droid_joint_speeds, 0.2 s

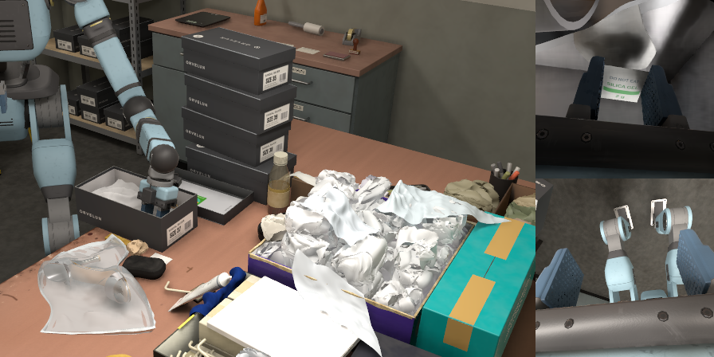R joints 75 11 -78 98 -103 101 -95, 509 45 348, 0 0 -100, 0 -100 0, 94. L joints 18 22 0 77 34 -86 129, 622 449 48, 20 -21 -96, 72 69 0, 39. Torso joints 387. Camera 2137 363 963, -86 23 -46, 23 97 4

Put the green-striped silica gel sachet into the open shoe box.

[0.00, 0.00, 0.00, 0.00, 0.00, 0.00, 0.00, 0.00, -0.01, 0.00, 0.00, 0.00, 0.00, 0.00, 0.00, 0.65, 0.000]
